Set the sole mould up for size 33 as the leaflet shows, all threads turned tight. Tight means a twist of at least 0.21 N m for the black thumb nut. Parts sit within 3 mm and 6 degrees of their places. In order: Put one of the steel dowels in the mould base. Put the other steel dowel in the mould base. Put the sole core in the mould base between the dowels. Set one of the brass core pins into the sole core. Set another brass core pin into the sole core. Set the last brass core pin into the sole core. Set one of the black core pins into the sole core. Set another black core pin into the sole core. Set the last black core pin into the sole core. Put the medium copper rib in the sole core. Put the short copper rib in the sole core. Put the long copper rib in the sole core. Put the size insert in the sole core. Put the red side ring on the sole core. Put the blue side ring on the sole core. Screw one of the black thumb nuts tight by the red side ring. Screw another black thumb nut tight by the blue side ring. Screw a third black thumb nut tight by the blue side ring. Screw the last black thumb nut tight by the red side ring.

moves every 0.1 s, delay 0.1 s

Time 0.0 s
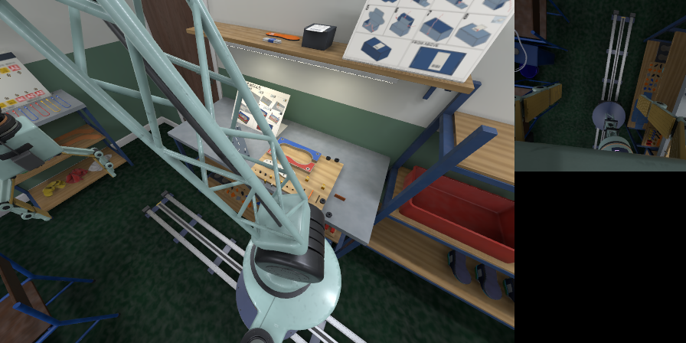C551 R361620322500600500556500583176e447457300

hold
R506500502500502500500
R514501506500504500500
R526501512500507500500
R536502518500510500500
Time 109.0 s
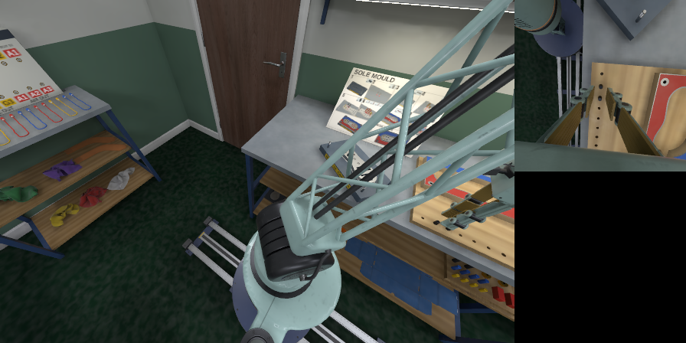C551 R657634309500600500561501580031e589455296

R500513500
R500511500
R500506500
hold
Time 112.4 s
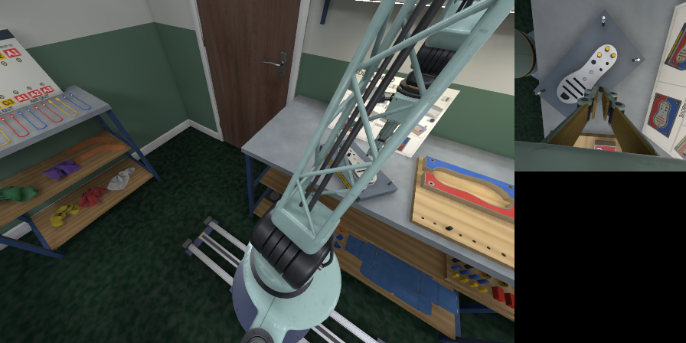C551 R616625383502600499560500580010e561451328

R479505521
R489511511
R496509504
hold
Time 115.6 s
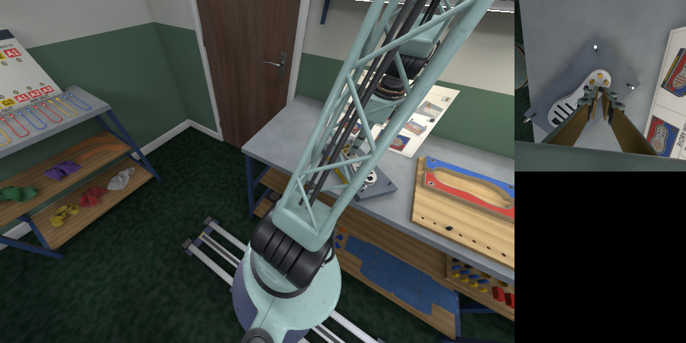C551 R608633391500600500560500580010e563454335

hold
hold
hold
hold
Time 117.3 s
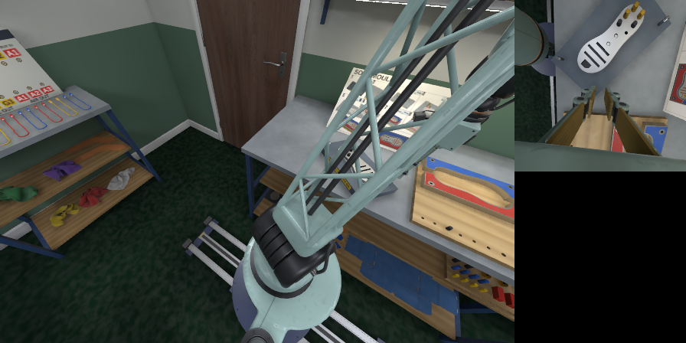C551 R636625348499600502561499580024e572450309

R529501454
R528501454
R529501454
R530501454
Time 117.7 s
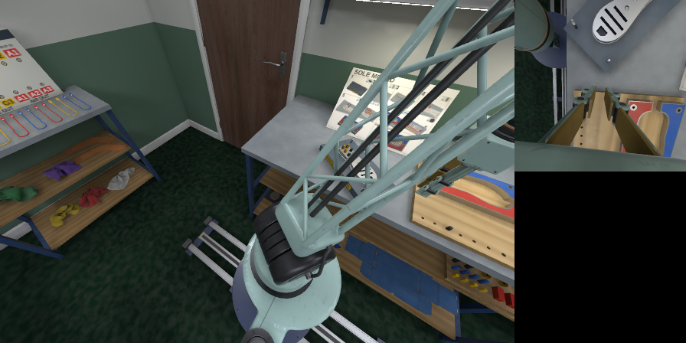C551 R649625328499600502561499580023e578451300

R529501455
R527503457
R525505460
R517511473
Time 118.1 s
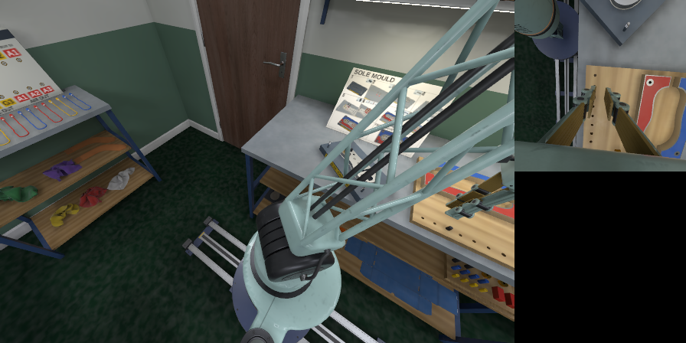C551 R661626309499600502561499580023e586453293

R508516487
R503512497
R501504499
hold
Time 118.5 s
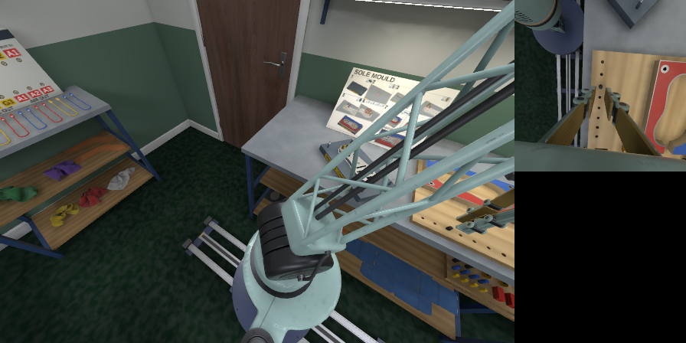C551 R664631304499600501561500579023e590455292

hold
R500500500500500500508
R500500501500500500500
hold
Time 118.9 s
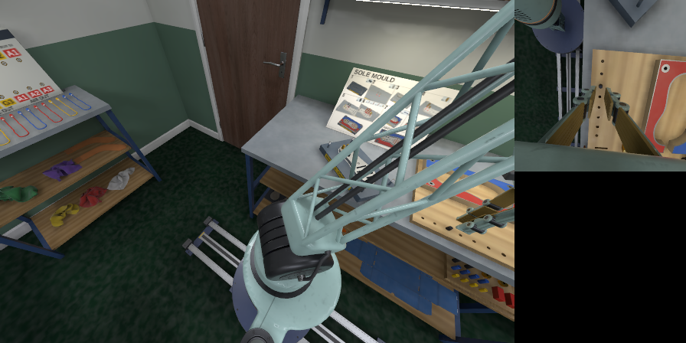C551 R664631304500600500561500580023e590455292

hold
hold
hold
R500506500
R500512500
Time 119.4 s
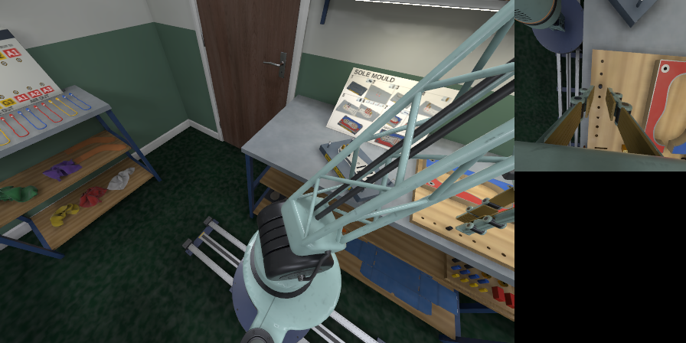C551 R664631304500600500561500580031e591456293

R500516500
R500516500
R500514500
R500511500
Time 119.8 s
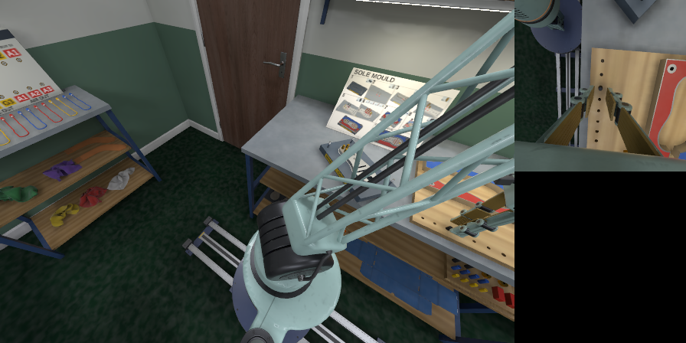C551 R664638304500600500561500580031e596458293

R500506500
hold
hold
hold
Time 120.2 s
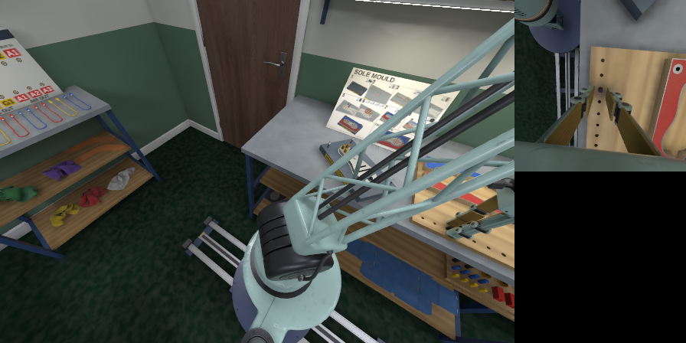C551 R664640304500600500561500580031e597459294

R500500500500500500469
hold
hold
hold
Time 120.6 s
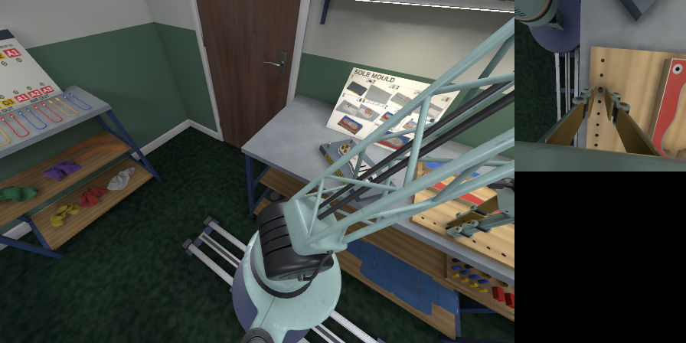C551 R664640304500600500561500580012e597459294

hold
hold
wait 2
R500490500
R499481503
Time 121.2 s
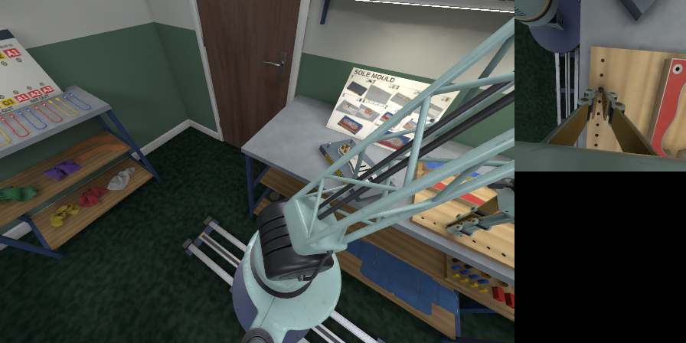C551 R664639304500600500561500580010e596458293

R494478516
R489483531
R485488542
R484494547
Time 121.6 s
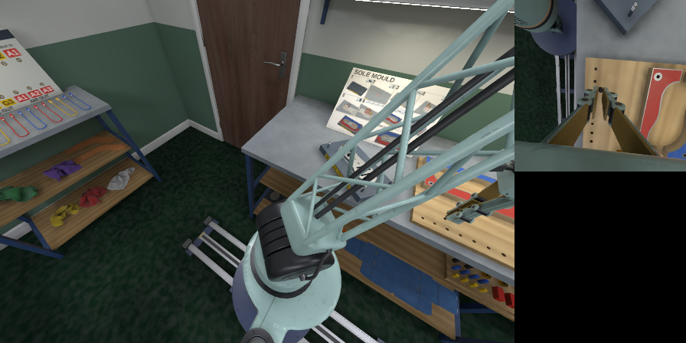C551 R660631316501600499561500579010e588455299

R483497549
R482497548
R480497548
R477497547
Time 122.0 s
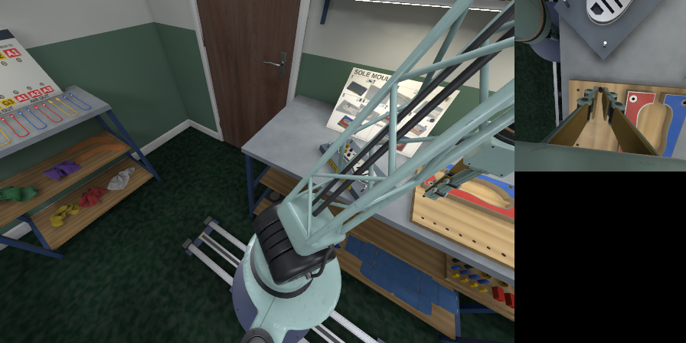C551 R652629337501600498561501580010e582454309

R475496545
R473496543
R470497542
R468497541
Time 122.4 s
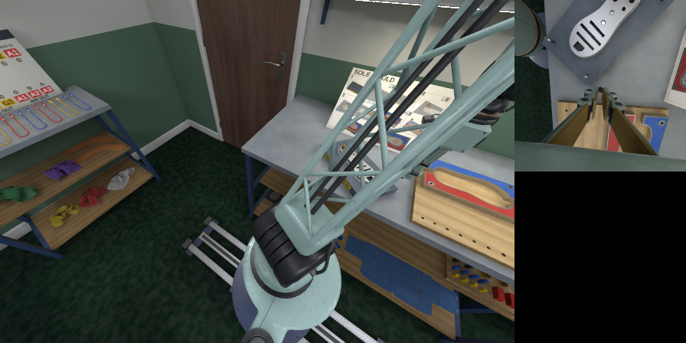C551 R640627356501600498561501580010e575453317

R466496539
R464496537
R462497536
R462498534
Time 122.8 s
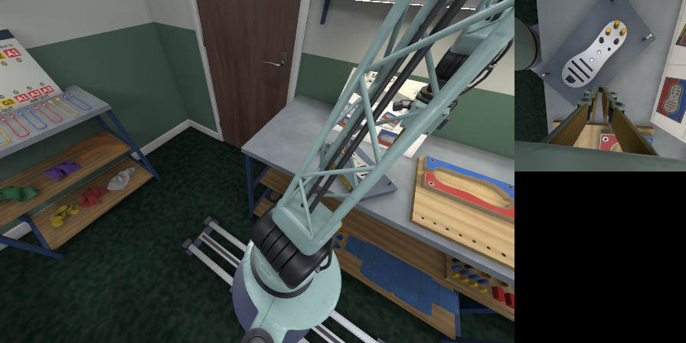C551 R625626372502600499561500580010e566451323

R463497533
R466498530
R477505521
R489511511
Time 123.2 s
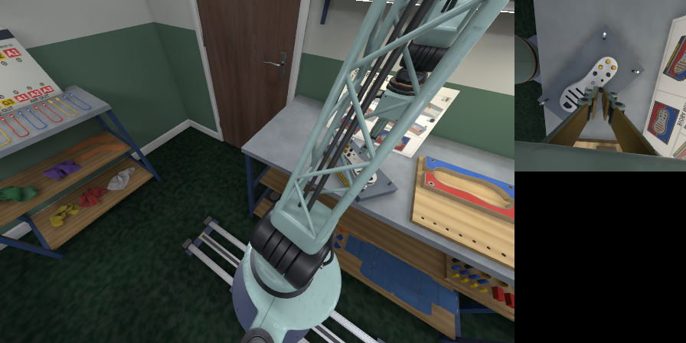C551 R611625384502600499561500580010e560451328

R496509504
R499503501501500501500
hold
hold
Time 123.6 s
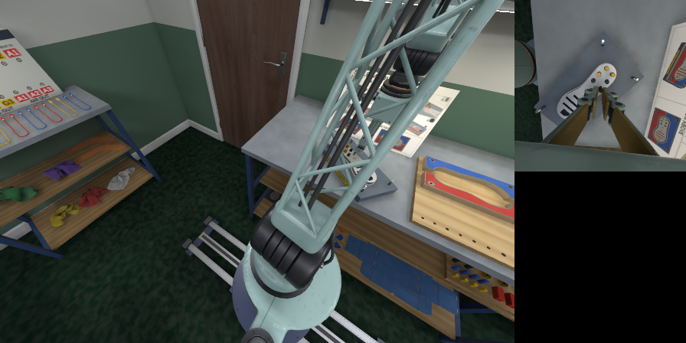C551 R610628386500600500560500580010e561452329

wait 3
R500502500
R500504500
R500505500
R500504500
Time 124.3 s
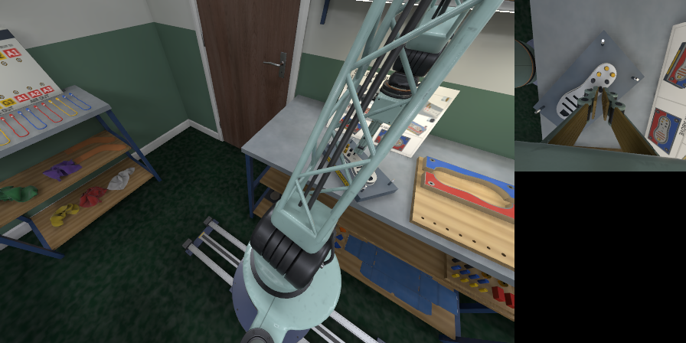C551 R610629386500600500560500580010e562452330

R500504500
R500505500
R500505499
R500505499
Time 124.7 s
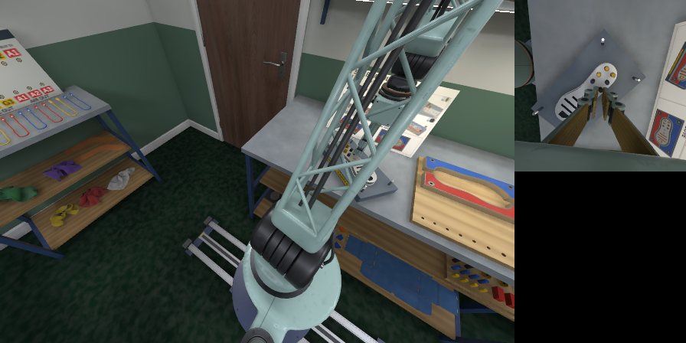C551 R610631386500600500560500580010e563453331

R500504500
R500505500
R500504500
hold
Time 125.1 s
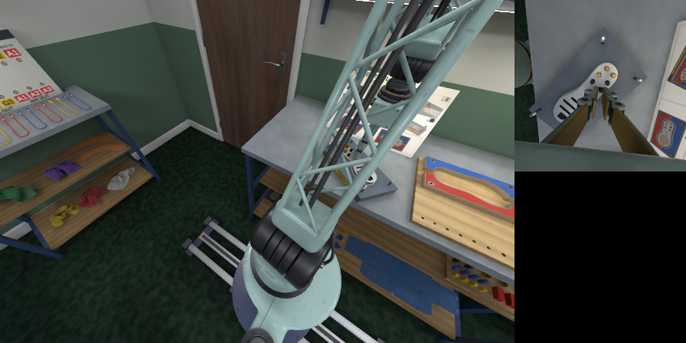C551 R610633386500600500560500580010e564453332

R500500500
hold
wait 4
R500500500500500500510
R500500500500500500509
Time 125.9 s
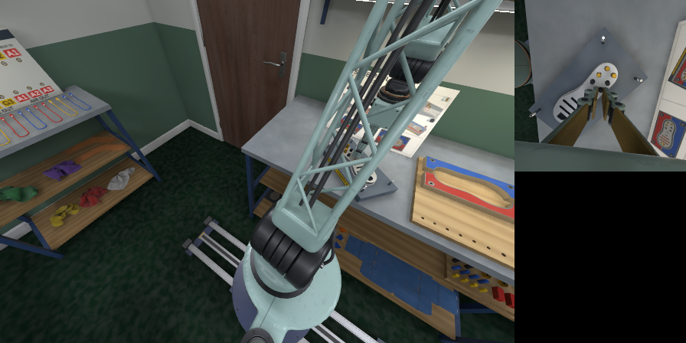C551 R610633386500600500560500580010e564453332

hold
hold
hold
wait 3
R500490500
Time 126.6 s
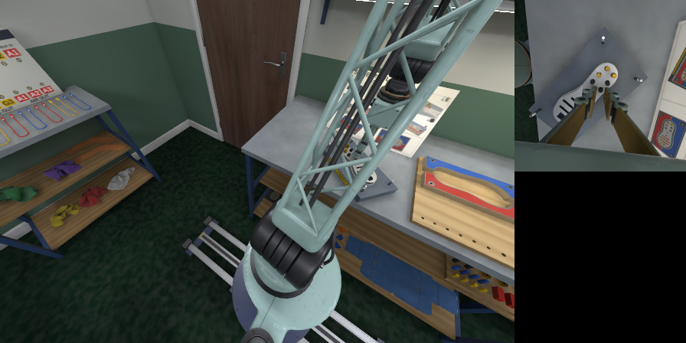C551 R610633386500600500560500580020e564453332

R503480498500501500500
R516480487500505500500
R531488477500508500500
R540495469500511501500
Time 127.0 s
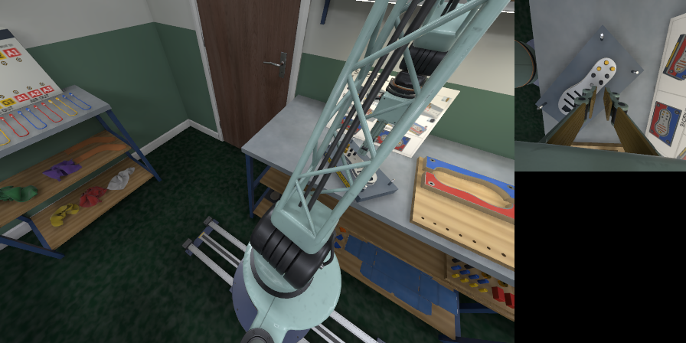C551 R617626380500600500565500576020e563451326

R542499467500512500500
R543503466499513499500
R543503466498513499500
R544502466498512499500
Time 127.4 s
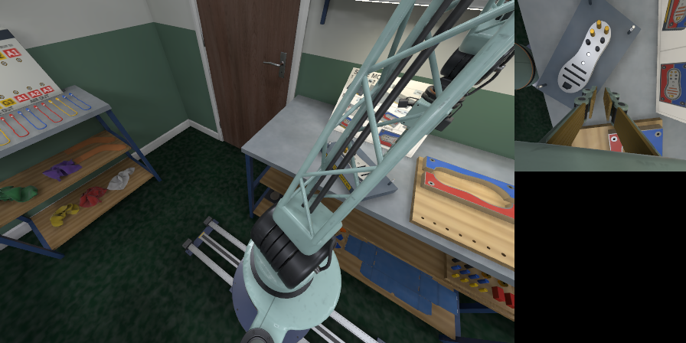C551 R635626366498600501579500562020e573453320

R544502466498512498500
R543502466498513498500
R543503466498513498500
R544502466498512498500
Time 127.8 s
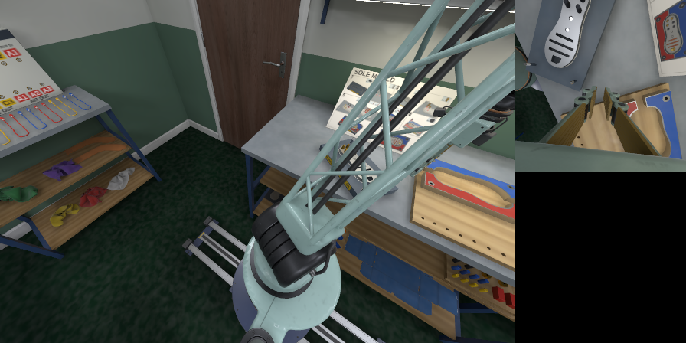C551 R654626352498600501589501546020e584456314

R544502466498512498500
R544502466498513498500
R543502466498513498500
R543502467499512498500
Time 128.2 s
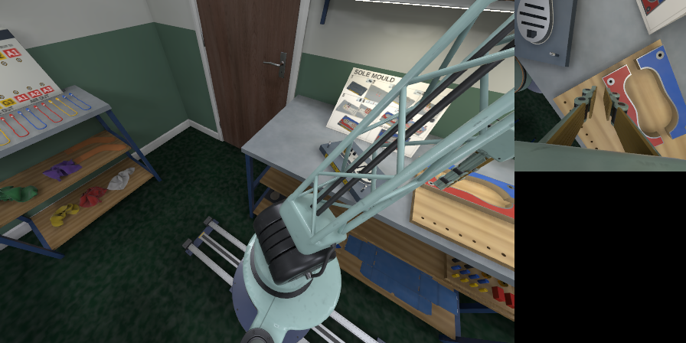C551 R673627337498600501596501529020e595460308

R544503467499512498500
R544502466498513498500
R544503466498513498500
R543502466499512499500
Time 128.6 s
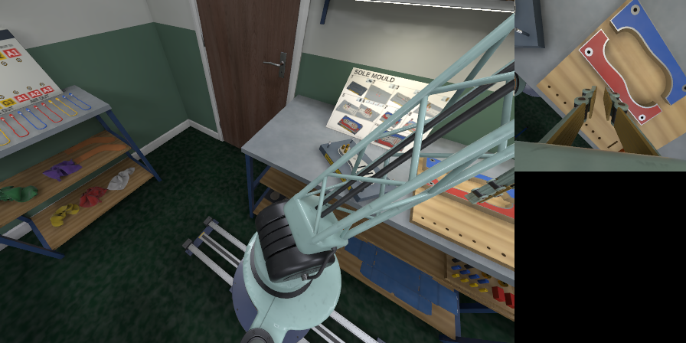C551 R692628323499600501599501510020e607465302

R544503466499512498500
R544503466498512498500
R543502466498513498500
R544502466499513498500
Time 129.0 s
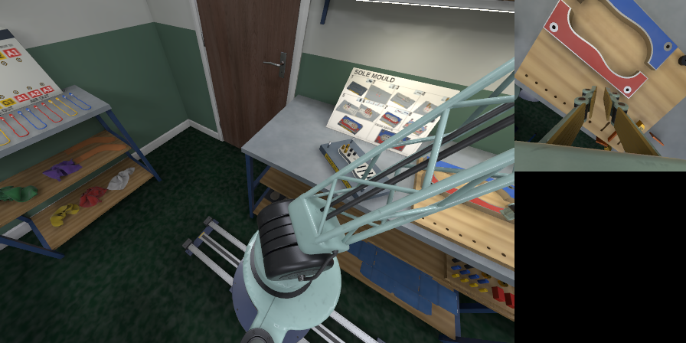C551 R711628308498600501600502492020e618473295

R543503466499512498500
R544503467499512498500
R544503467499512498500
R544502466499513498500
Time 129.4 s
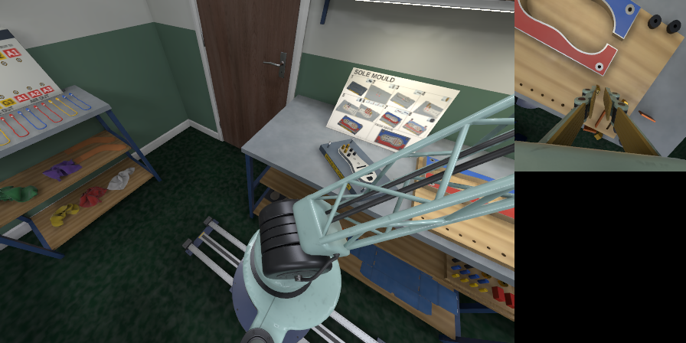C551 R730629294499600501596502473020e631483287

R543503466499513498500
R543503466499512498500
R544503467499512498500
R543503468499512498500
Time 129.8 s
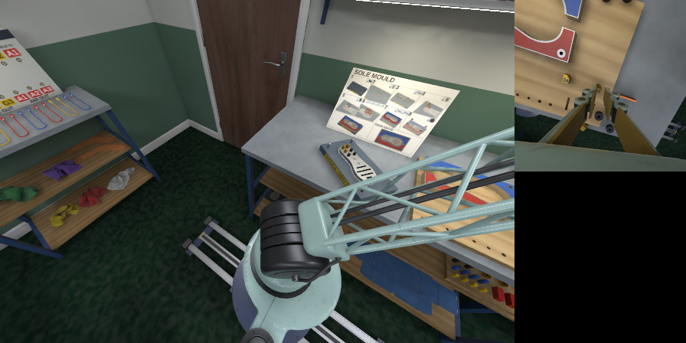C551 R751630278498600501589502454020e643495280

R539503470499511498500
R529506477499508498500
R518509487499505498500
R509507494
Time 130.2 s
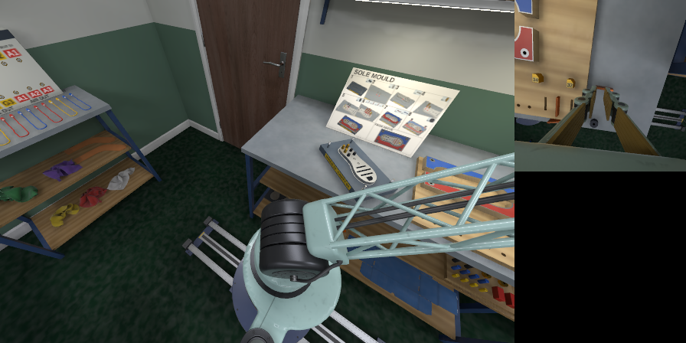C551 R761632270498600501583502445020e652507274

hold
hold
hold
R499500501499500500540
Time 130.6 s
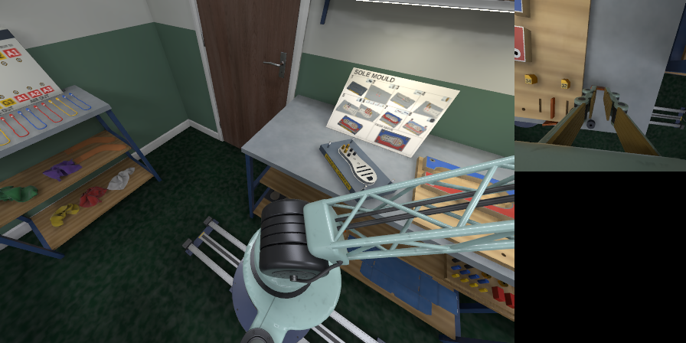C551 R762633269500600500583500444020e652507274

R500500501500500500540
R500500500500500500540
R500500499500500500540
R500500500500500500534
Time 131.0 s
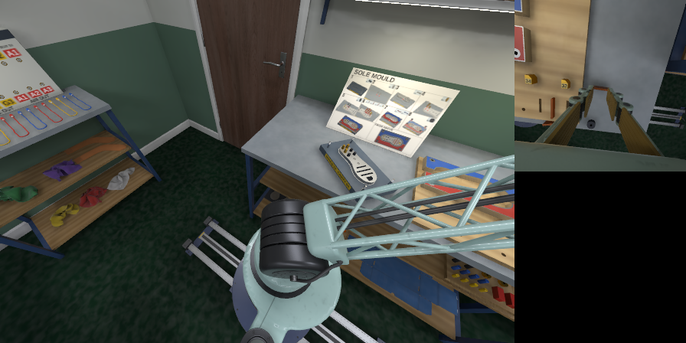C551 R762633269500600500583500444050e652507275

hold
hold
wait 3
R500508501500501500500
R501517501
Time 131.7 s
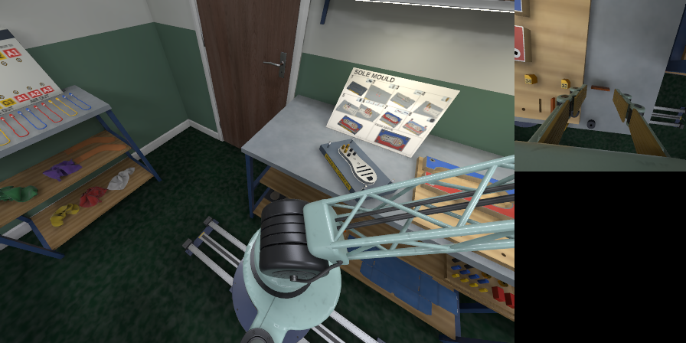C551 R762633269500600500583500444069e652507275

R501520500
R500516500500501499500
R500509500
hold
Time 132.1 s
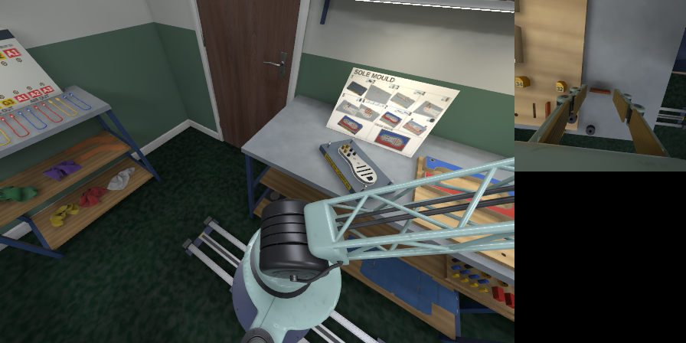C551 R762640269500600500582500443069e654510275

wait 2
R500500500500500500460
R500500500500500500460
R500500500500500500460
hold
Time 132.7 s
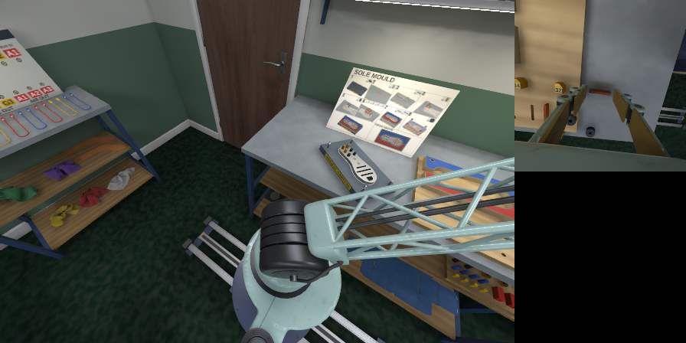C551 R762641269500600500582500443064e654509275

R500500500500500500460
R500500500500500500490
R500500500500500500490
R500500500500500500490
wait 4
R499490500
R497480502500499500500
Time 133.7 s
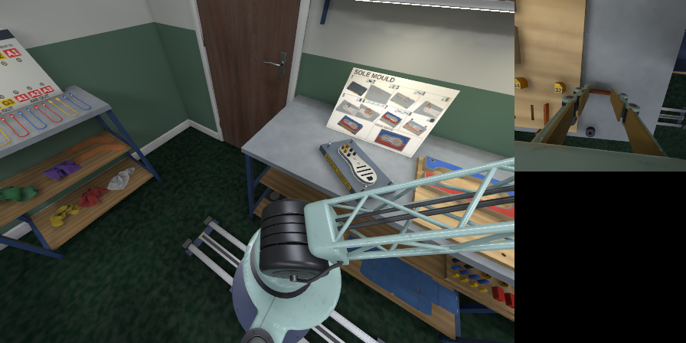C551 R762640269500600500582500443055e653509275

R488472507500498500500
R478473514500496501500
R466479521500494501500
R459489525500493501500
